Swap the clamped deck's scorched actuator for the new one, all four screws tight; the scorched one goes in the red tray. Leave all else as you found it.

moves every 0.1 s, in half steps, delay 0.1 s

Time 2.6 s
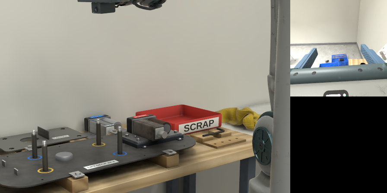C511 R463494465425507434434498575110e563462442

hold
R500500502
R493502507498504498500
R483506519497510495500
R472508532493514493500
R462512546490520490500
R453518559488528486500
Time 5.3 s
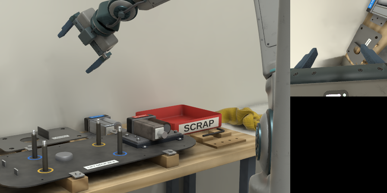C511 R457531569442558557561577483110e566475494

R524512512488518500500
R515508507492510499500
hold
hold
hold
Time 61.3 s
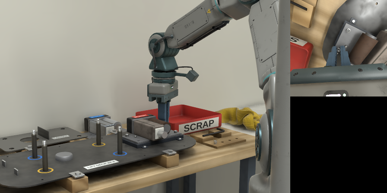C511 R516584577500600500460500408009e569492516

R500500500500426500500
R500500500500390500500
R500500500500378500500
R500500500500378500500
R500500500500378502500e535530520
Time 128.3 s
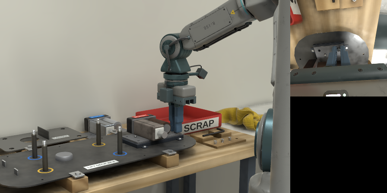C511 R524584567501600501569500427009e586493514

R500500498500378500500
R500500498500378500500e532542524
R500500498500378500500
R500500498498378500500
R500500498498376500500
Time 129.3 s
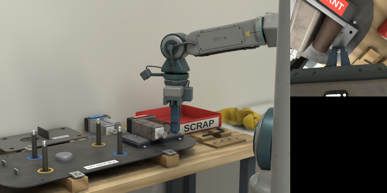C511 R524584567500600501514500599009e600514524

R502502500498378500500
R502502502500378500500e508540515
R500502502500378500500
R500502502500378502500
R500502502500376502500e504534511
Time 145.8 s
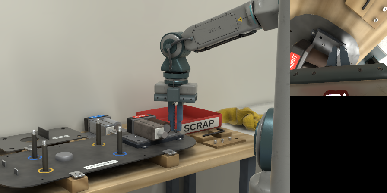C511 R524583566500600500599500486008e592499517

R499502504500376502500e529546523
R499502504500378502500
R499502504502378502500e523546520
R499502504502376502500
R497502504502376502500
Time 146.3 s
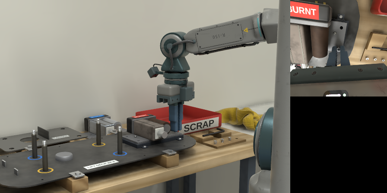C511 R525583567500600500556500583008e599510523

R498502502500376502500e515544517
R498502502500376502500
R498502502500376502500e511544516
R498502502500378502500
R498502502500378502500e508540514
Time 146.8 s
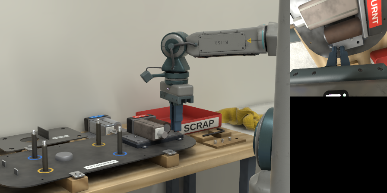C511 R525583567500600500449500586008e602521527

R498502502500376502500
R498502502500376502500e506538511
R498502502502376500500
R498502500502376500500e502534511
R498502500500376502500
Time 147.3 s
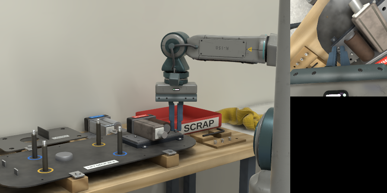C511 R524583567500600500400500492008e604530530

R500502500500394502500
R500502500500476500500e500508502
R500502500500566498510
R500502500500614498505
R500500500500624500500e499472492
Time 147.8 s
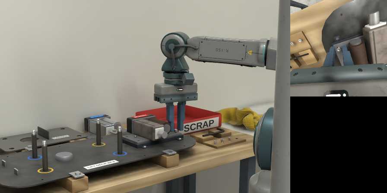C511 R524583567500600500404500471015e604533531

R500500500500624500500
R500500500500622500500e497472491
R498498500500622500500
R500498500500622500500
R500500500500624500500e494466487
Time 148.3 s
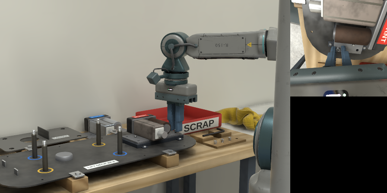C511 R524583567500600500433500574013e603525528

R500500498500624500500
R500500500500622500500e492466486
R500498500500622498500
R500500500500624498500
R500498500500624500500e485460483
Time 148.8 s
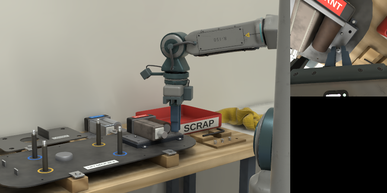C511 R524583567500600500538500593013e600515525

R500498500500622500500
R502500500500622500500e483462483
R500500500500622500500
R500500498500624500500
R498498500500624498500e471460479
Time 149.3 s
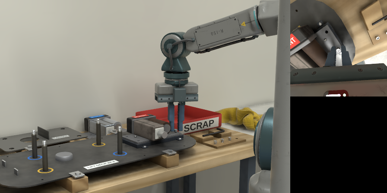C511 R524584567500600500600500506013e596504520

R500498500500622498500
R502500500500622500500
R500498500500622500500e467464478
R498498500500622500500
R500500500500624500500
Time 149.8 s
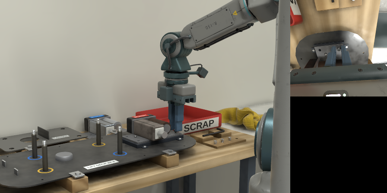C511 R524583567500600500549500413013e587494514

R500500500500624498500e465472480
R500498500500614498500
R500500500500572500500
hold
R502500500500504500500
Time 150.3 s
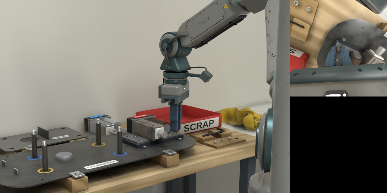C511 R524583567500600500463500407013e579487509

hold
R500500500500500500487
hold
hold
hold
R500500502500492500500
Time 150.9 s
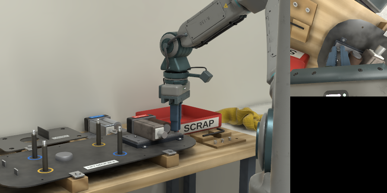C511 R524583566500600500463500407008e579487509

R500500502500450500500
R500500502500404500500
R502500500500382500500e539530521
R502502502500378500500
R502502502500376502500
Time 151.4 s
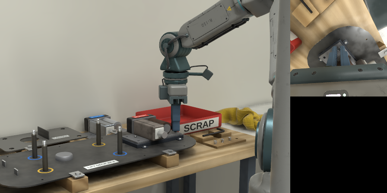C511 R524583566501600500519500402008e583490512

R502502502500376502500
R500502502502376500500e536540524
R500502502502378500500
R500502502500378502500
R500502502500376502500
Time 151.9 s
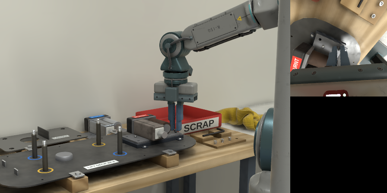C511 R524583566501600500597500474008e593500518

R500502502500376502500e527546523
R499502504502378502500
R499504504502378502500
R500504502502376500500e519546519
R500504502500376500500
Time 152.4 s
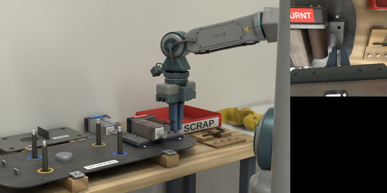C511 R524583567500600500565500576008e599510523

R498504502500376502500
R498504502500376502500e511544516
R498504502500376502500
R498504502500378502500
R498504502500378500500e506540515
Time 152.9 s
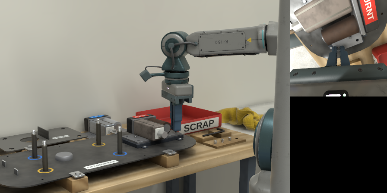C511 R525583567500600500459500591008e603521527

R498504502500376500500
R498504502500376502500
R498504502500376502500e504536511
R498504502500376500500
R498506502500376500500e500534510
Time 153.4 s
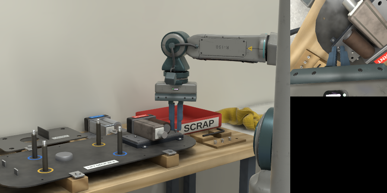C511 R524583567500600500400500503008e604530530

R500506502500394502500
R500506502500478500500
R500506502500566500510e501488496
R500504500500612498505
R500504500500624498500e499476492
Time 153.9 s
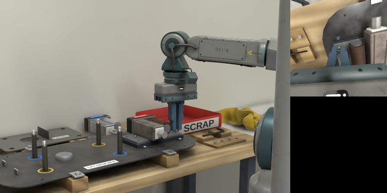C511 R524583567500600500408500460008e604533531

R498500498502626498500
R500500500502624500500
R500500500500622500500e498468489
R500498500500622500500
R500500500500624500500e494466489
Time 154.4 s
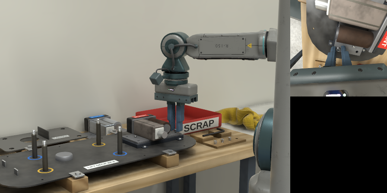C511 R524583567500600500425500566013e603525528

R500498500500624500500
R500500500500622500500e492468488
R500500500500622500500
R500500500500624500500
R500498500500624500500e485458483
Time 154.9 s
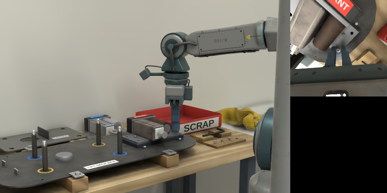C511 R524584567500600500527500596013e601516525

R498498500500622500500
R500500500500622500500e481460483
R500500498500622498500
R500498498500624498500e475460480
R500498500500624500500
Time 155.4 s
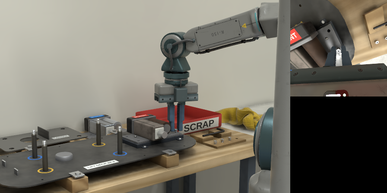C511 R524584567500600500599500517013e596504520

R500500500500622500500
R500498500500622500500
R498498500500622500500e469464480
R500498500500622500500
R500500500500622500500
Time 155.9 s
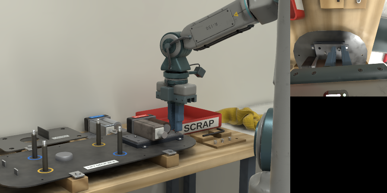C511 R524583567500600500558500419013e588494514

R500500500500624498500e463472479
R500500500500606500487
R502500500500522500500
R502500502500434500500
R502500502500388500500
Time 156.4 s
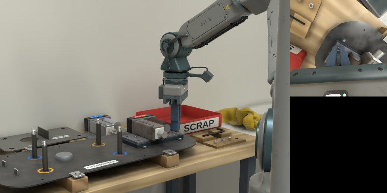C511 R524583566500600500479500402008e581488510

R502500502500376500500e541534523
R502500502500374500500
R500500502500376500500
R500500502500376500500e537540522
R500500502500376502500
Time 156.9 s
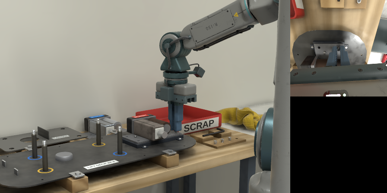C511 R524583566501600500576499435008e589496516

R500500502500376502500
R500500502502376502500e529544521
R500500502502376502500
R500500502500376502500
R500500502500376500500e521546520
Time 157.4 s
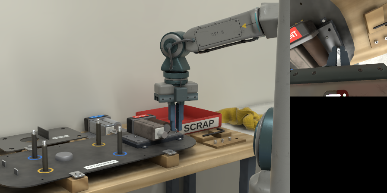C511 R524583566500600500591500540008e597507521

R500500502500376502500
R500500502500378502500
R498500502500378502500
R498502502500376502500e513544516
R498502502500376502500
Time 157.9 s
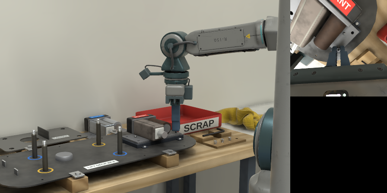C511 R525583567501600500503500600008e601517525

R498502502500376502500e510542514
R498502502500378502500
R498502502500378502500e506538511
R498502502500376502500
R498500502500376502500e502534511
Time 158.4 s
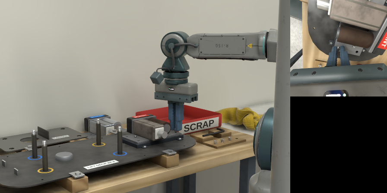C511 R525583567500600500411500546008e604527529

R498498500500376500500
R500496500500378500500e501530508
R500496500500386500500
R500498500500426500500
hold
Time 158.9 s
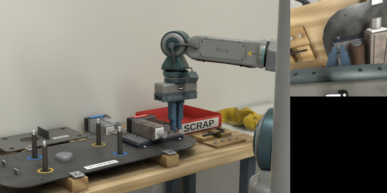C511 R525582567500600500419500442008e604535531

hold
hold
R502488500500518500500
R506476503500538500500
R525474510500566500500e514478488
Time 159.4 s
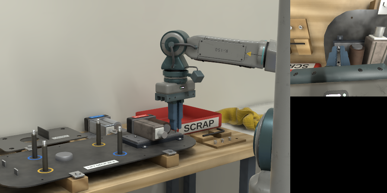C511 R524581567501600500424500436008e604534531

R543480520500590500500e528478480
R560488527500606500500e535478475
R570496530500612500500e539480472
R574498533500614500500e537478472
R576500533500614500500e533476471
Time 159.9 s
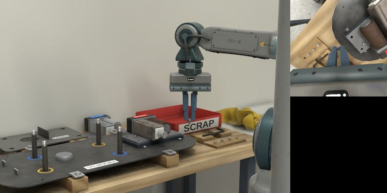C511 R536577572500600500401500511008e610528526

R574500533500614498500e529478472
R576500533500614498500e527482474
R576500533500614498500e522480475
R574500531502614498500e520480477
R566508528502614500500
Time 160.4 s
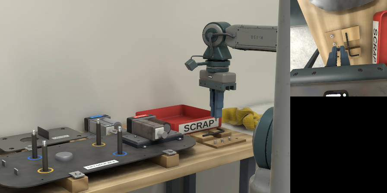C511 R556577581500600500460500592008e618523519

R560518526500614500500
R545534520500610500500
R528544513500602498500e503500496
R513544504500578498500
R504536503500554500500
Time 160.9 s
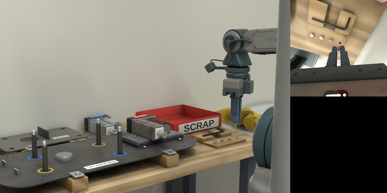C511 R570584587500600500557500582008e621520515

R500518500500528500500
hold
R500500500
hold
R500502500
R500506498
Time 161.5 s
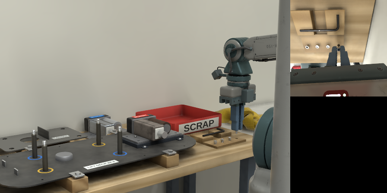C511 R571588587500600500575500566008e620521516

R502510498
R502514498
R500516500
R500516500
R500514500
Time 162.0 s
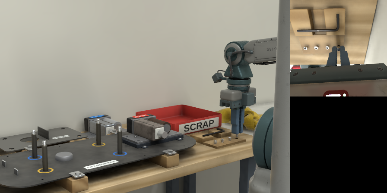C511 R571591587500600500575500566008e621522516

R500510500
R500506500
hold
hold
R500502500500500500510
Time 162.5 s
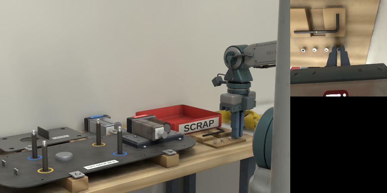C511 R571594587500600500575500566008e621523516

R500502500500500500508
hold
hold
R500496500
R498482500502500500500
